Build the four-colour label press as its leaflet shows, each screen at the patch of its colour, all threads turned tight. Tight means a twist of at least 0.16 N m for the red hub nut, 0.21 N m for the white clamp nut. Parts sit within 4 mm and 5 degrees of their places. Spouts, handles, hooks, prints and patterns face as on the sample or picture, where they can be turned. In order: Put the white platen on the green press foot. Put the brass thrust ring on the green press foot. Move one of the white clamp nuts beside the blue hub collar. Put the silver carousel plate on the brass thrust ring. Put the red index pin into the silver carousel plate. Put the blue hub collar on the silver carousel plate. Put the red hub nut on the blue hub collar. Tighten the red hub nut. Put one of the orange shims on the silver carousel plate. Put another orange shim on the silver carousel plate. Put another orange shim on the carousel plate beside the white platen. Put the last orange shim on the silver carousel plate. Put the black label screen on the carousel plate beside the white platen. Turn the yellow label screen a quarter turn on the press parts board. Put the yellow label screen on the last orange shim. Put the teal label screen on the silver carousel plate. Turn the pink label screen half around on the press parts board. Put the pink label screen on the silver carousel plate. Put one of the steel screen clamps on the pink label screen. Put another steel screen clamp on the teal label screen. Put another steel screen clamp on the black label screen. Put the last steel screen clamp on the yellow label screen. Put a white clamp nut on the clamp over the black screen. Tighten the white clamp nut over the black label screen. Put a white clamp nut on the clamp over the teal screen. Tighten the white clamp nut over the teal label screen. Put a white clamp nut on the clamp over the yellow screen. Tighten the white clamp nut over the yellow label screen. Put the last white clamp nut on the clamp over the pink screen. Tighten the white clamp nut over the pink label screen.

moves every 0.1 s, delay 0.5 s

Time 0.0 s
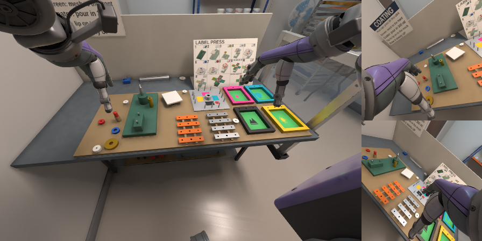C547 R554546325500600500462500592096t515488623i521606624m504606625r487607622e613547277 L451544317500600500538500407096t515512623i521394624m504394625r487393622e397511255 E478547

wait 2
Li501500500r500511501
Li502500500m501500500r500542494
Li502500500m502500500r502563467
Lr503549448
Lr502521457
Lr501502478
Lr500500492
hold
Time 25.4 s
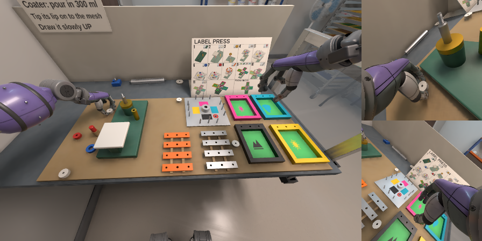C550 R569557330500600500470500595039t515520624i524574625m506573625r490540566e615549257 L407607360500600500473500404023t515472624i524433625m506434625r490460565e387544265 E498550

hold
Lr500499497
L500499500
L500492499
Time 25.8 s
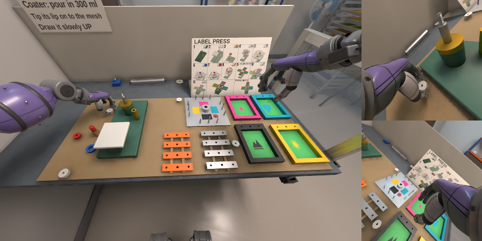C550 R569557330500600500470500595039t515520624i524574625m506573625r490540566e615549257 L407607360500600500473500404021t515470624i524434625m506435625r490460561e387544265 E497550

L499484496r500499499
L496482484
L492487471
L488491459
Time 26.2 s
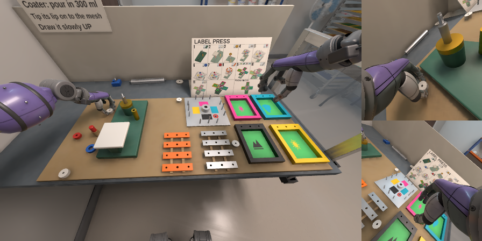C550 R569557330500600500470500595039t515520624i524574625m506573625r490540566e615549257 L407607360500600500473500404021t515471624i524434625m506435625r490459557e387544265 E497550

L486494452
L486497448
L486499447
L486500449
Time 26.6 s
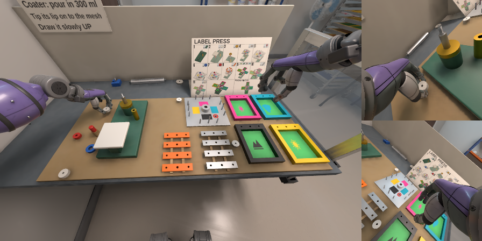C550 R569557330500600500470500595039t515520624i524574625m506573625r490540566e615549257 L406602355500600501473501404021t515471624i524434625m506435625r490458556e384542262 E497550

L485502449
L486504451
L488505455
L491507465
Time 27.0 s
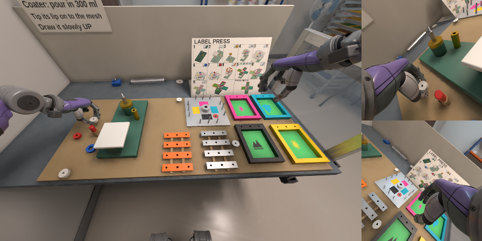C550 R569557330500600500470500595039t515520624i524574625m506573625r490540566e615549258 L400599335500600501473501404021t515471624i524435625m506435625r490458556e376537244 E497550

L494507477e500495482
L497505489e501499491
L499501497500500499500
hold
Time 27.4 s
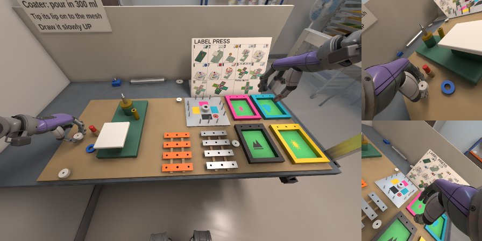C550 R569557330500600500470500595039t515520624i524574625m506573625r490540566e615549257 L394600314500600501473501404021t515471624i524435625m506435625r490458556e372528225 E497550

L500500501
L500501501
L500506501
L500512501
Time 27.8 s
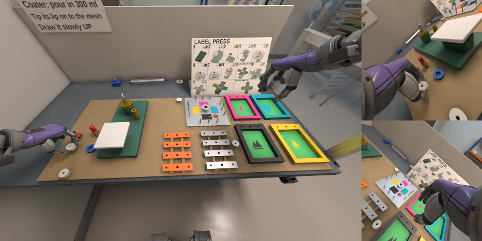C550 R569557330500600500470500595039t515520624i524574625m506573625r490540566e615549258 L392603306500600501473501404021t515471624i524435625m506435625r490458556e372524216 E497550

L500513500
L500509500
L500505500
hold
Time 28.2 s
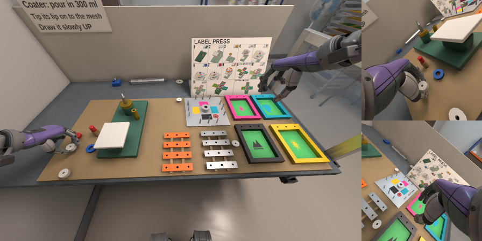C550 R569557330500600500470500595039t515520624i524574625m506573625r490540566e615549257 L392603306501600501473501404021t515471624i524435625m506435625r490458556e372524216 E497550

hold
Lt501477492i498513496m500511496r500499500
Lt500492498i499504499m500504499r500499500
Lt500501500i500499500m500499500r500501500
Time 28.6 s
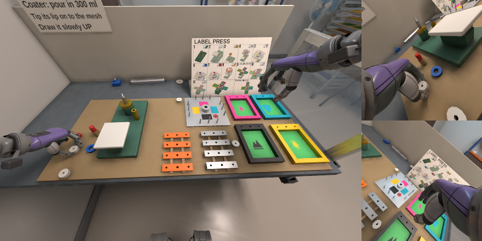C550 R569557330500600500470500595039t515520624i524574625m506573625r490540566e615549257 L392607306501600501473501404021t515471624i524435625m506435625r490458556e372526218 E497550

Li500499500r500501500
Lt501501500i500498500m500498500
Lt500501500i500498500m500498500
Lt500506500i500494500m500494500r500500502
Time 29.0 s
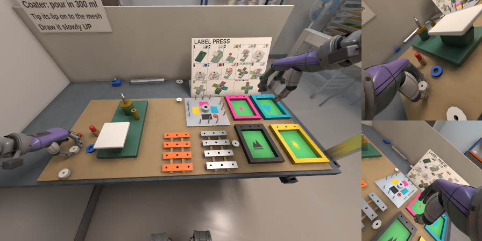C550 R569557330500600500470500595039t515520624i524574625m506573625r490540566e615549257 L392608306501600501473501404021t515471624i523434625m506435625r490457556e372526218 E497550

Lt500506500m500494500r500501505
Li500497500m500497500r500502506
Lr500501506
L500498500r500501505
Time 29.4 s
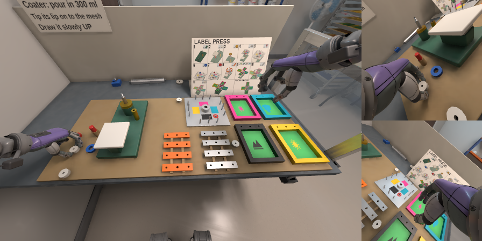C550 R569557330500600500470500595039t515520624i524574625m506573625r490540566e615549257 L392608306501600501473501404026t515473624i524432626m506433625r490458556e372526218 E497550

L500488500
L500475500t500503500i500498500m500497500
L503463501t500507500i500493500m500492500
L509458504t500507500
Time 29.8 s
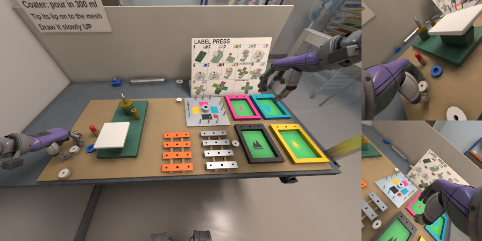C550 R569557330500600500470500595039t515520624i524574625m506573625r490540566e615549257 L392608306501600501473501404037t515479624i524427626m506427625r490459562e372526218 E497550

L523461510
L537470515
L547479519
L552486522
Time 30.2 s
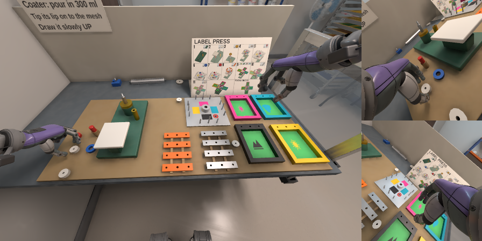C550 R569557330500600500470500595039t515520624i524574625m506573625r490540566e615549257 L392601306501600501473501404040t515481624i524426626m506426625r490460566e372524216 E497550

L553492523
L553495522
L555497522e508517550
L554499522
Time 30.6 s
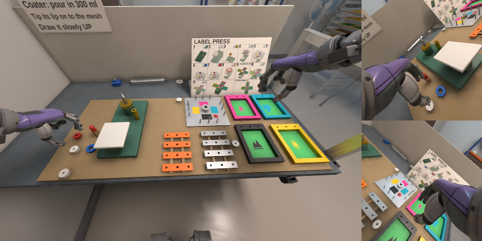C550 R569557330500600500470500595039t515520624i524574625m506573625r490540566e615549258 L404586311501600501473501404052t515487624i524420626m506420625r490460566e372523217 E497550

L553500522
L552502522
L554503522
L554504522
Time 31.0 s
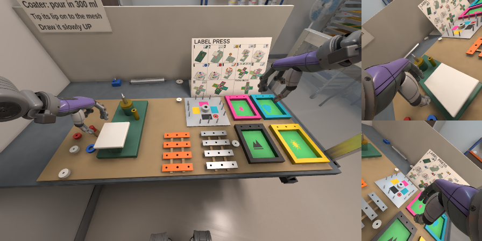C550 R569557330500600500470500595039t515520624i524574625m506573625r490540566e615549258 L426582320501600500473501404052t515487624i524420626m506420625r490460566e373531234 E497550

L554505522e537510548
L553505522
L554506522500500501500
L552507521
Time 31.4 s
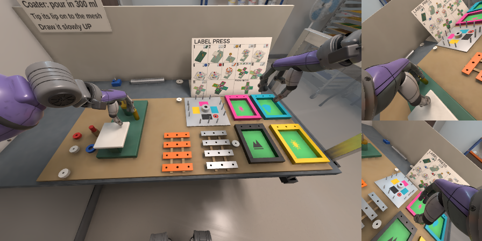C550 R569557330500600500470500595039t515520624i524574625m506573625r490540566e615549258 L448583329501600500473501404052t515487624i524420626m506420625r490460566e380538256 E497550

L554507522
L553507522e549504528
L552508521e548502523
L552509521e551502520
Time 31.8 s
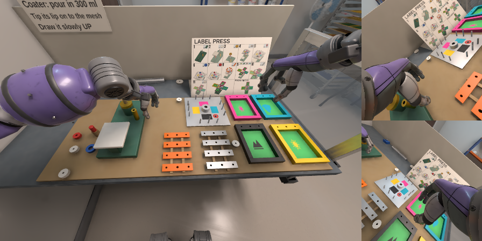C550 R569557330500600500470500595039t515520624i524574625m506573625r490540566e615549258 L471585339501600500473500404052t515487624i524420626m506420625r490460566e395543277 E497550

L553510522e554503516
L552510522e554502511
L550511521e556501507
L546511520e554500503
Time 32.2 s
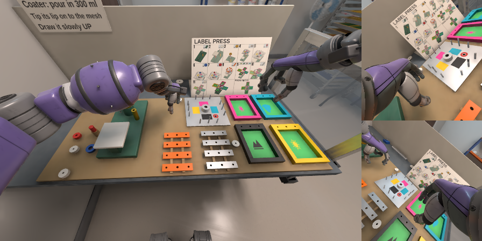C550 R569557330500600500470500595039t515520624i524574625m506573625r490540566e615549258 L493588348500600500473499404052t515487624i524420626m506420625r490460566e416546291 E497550

L536511516e544499500
L525509511e531496500
L512505506
L503502502
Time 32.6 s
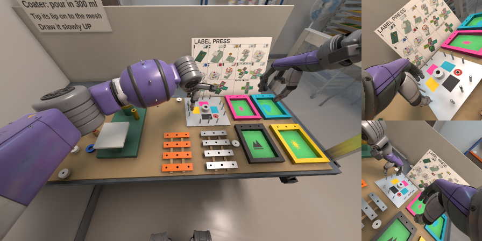C550 R569557330500600500470500595039t515520624i524574625m506573625r490540566e615549258 L516592357500600499473499404052t515487624i524420626m506420625r490460566e439547298 E497550

hold
hold
hold
hold
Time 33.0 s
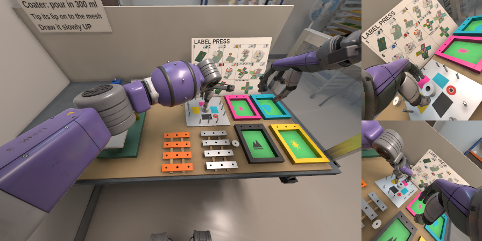C550 R569557330500600500470500595039t515520624i524574625m506573625r490540566e615549257 L529596363499600500473499404052t515487624i524420626m506420625r490460566e458546299 E497550

L500508500e500499500
L499516500e501498501
L500517500
L500513500t500496500i500503500m500503500
L500511500t500490500i500509500m500508500
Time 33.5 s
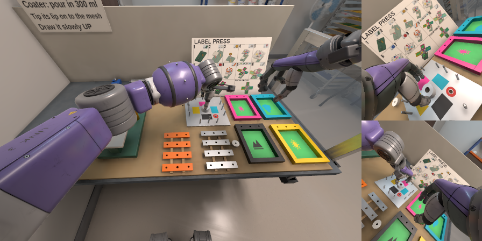C550 R569557330500600500470500595039t515520624i524574625m506573625r490540566e615549257 L530596363500600500473500404052t515487624i524420626m506420625r490460566e459545299 E497550

L500509500t500487500i500512500m500512500
L500506500t500489500i500511500m500512500
Lt500494499i500503499m500502499
Lt502483495i499507497m500505497r500499497
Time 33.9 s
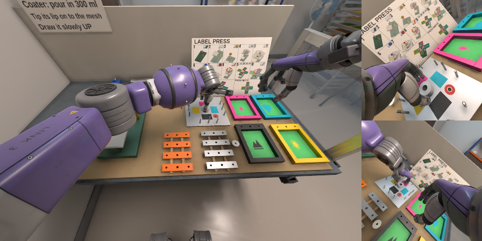C550 R569557330500600500470500595039t515520624i524574625m506573625r490540566e615549257 L530601363500600500473500404052t515487624i524420626m506420625r490460566e459545299 E497550

L499502500t503472490i498512496m500510495r500500497
Lr500500497
Lt502472491i498515496m500513496r500500497
hold
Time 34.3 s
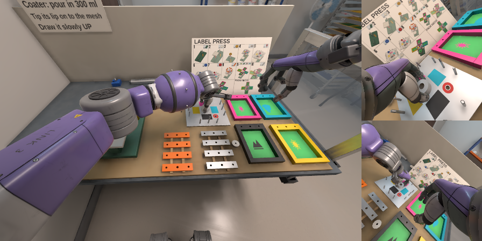C550 R569557330500600500470500595039t515520624i524574625m506573625r490540566e615549258 L530605363500600500473500404034t515478625i524430626m506429626r490460566e460547298 E497550

Lr500499497
Lr500499497
hold
L499495500r500499497
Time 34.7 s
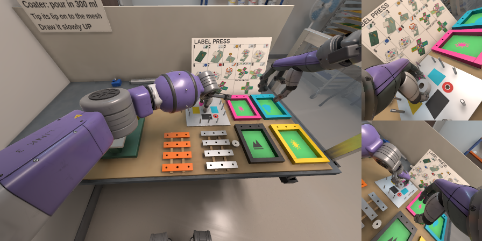C550 R569557330500600500470500595039t515520624i524574625m506573625r490540566e615549258 L530605363500600500473500404031t515476624i524429625m506429624r490460563e460547298 E497550

L498484500
L490472500
L478460498
L465461497e460481505
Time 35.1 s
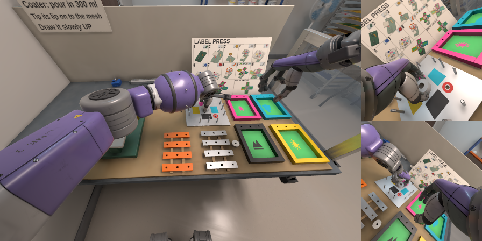C550 R569557330500600500470500595039t515520624i524574625m506573625r490540566e615549258 L530605363500600500473500404031t515476624i524430625m506429625r490459559e460547298 E497550

L457461497e455481502
L453465497e453484498
L451469496e452487494
L451474495e456489492
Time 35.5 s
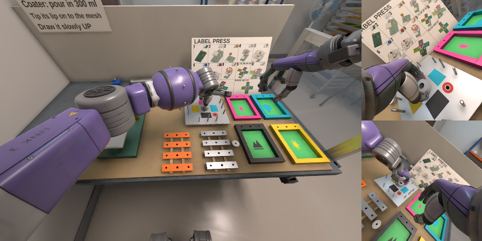C550 R569557330500600500470500595039t515520624i524574625m506573625r490540566e615549257 L528600362500600500473500404031t515475624i524429625m506429625r490458556e457545298 E497550

L449475496e455489488
L449476496e456488485
L450478496e459489483
L449479496e461490481
